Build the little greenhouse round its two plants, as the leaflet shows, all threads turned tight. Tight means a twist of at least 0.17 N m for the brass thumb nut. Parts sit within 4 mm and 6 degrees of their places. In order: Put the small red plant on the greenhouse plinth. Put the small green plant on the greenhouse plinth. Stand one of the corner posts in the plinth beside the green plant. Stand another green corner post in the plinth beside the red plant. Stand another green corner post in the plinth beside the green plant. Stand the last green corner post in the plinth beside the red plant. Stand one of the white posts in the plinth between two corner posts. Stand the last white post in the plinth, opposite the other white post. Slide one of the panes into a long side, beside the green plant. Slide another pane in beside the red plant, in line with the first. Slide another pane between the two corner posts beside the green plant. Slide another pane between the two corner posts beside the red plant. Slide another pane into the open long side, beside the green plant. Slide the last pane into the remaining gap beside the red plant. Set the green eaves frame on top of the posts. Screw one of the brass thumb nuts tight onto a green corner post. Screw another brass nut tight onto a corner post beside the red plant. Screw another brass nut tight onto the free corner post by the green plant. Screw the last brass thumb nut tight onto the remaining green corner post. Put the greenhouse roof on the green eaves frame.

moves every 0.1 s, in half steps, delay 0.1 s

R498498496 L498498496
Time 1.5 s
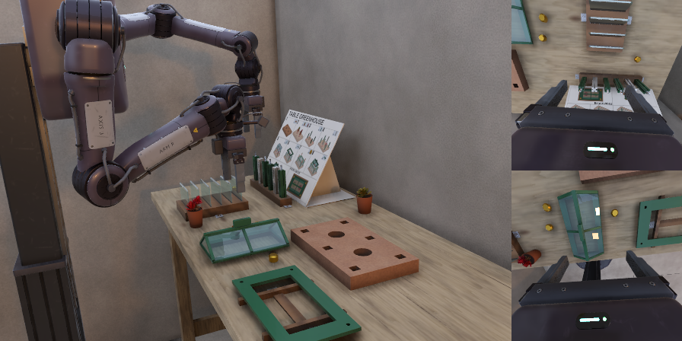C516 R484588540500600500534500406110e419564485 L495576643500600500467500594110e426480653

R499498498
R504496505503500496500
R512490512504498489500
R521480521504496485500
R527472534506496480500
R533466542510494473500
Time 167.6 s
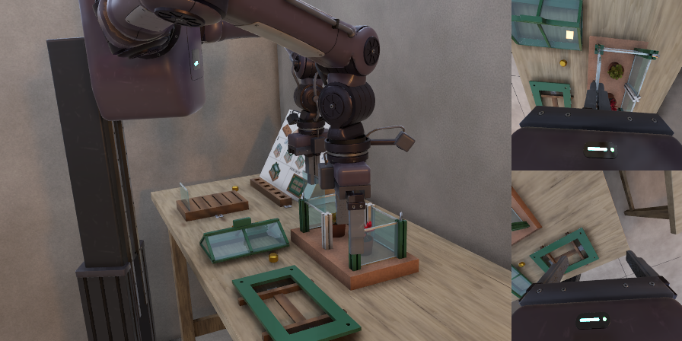C516 R537579432500600500501500400110e486481386 L534590542501600500593499537002e520490607

hold
L498520501
L498540501
L496552502
L499558503
L498562501498500501500
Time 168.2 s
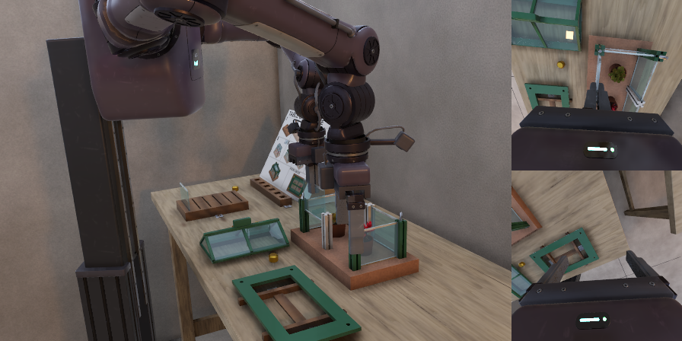C516 R537580432500600500501500400110e486481386 L534599542500600500593500537002e521496605

L498558501e506530484
L498542501e507516486
L498524501e504512489
L498510501
hold
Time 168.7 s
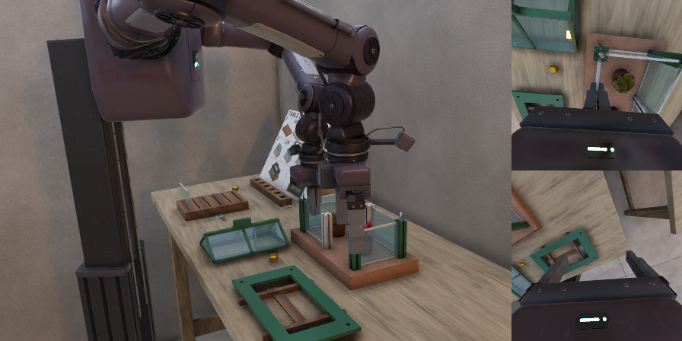C516 R537579432500600500501500400110e486482386 L534612542500600500593500537002e522501603

hold
L497500504
L497500504500500500518
hold
hold
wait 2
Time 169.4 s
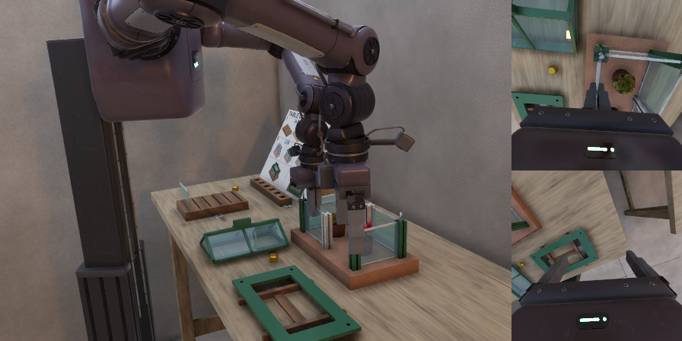C516 R537580432500600500501500400110e486482386 L534612542500600500593500537017e522501603

hold
hold
hold
L498476501
L497452504
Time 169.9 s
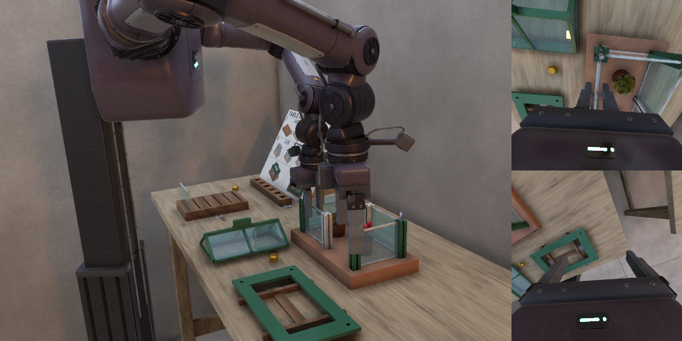C516 R537580432500600500501500400110e486482386 L534611542500600500593500537020e522500603

L491436522
L480430542
L462436569
L442450589e427464585
L429466598
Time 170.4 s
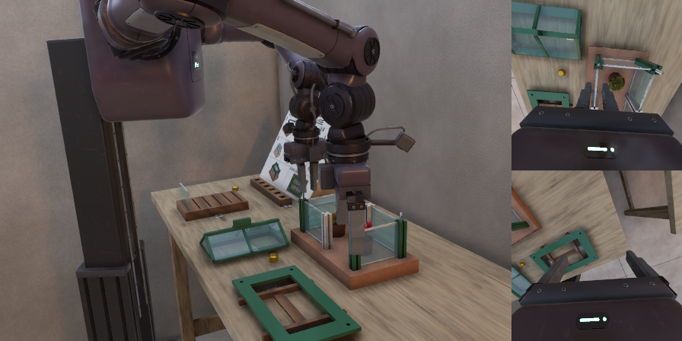C516 R537580432500600500501500400110e486482386 L528594553500600500593500537020e509490620

L423478596
L418486594
L415490591
L417494586
L415498582500500500500
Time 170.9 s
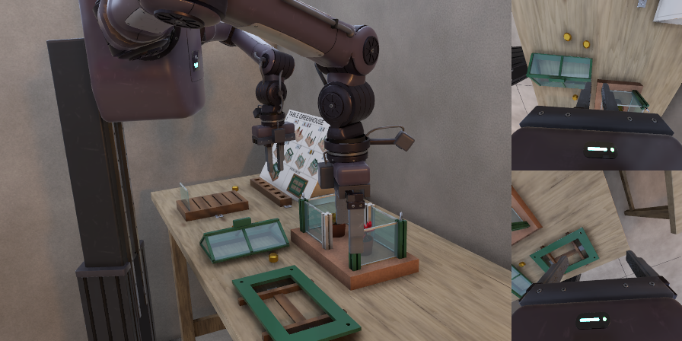C516 R537579432500600500501500400110e486482386 L509589577500600500593500537020e478491638

L411500584e314496499
L408502585
L405502585
L404504578e347464428
L403506575e377454421
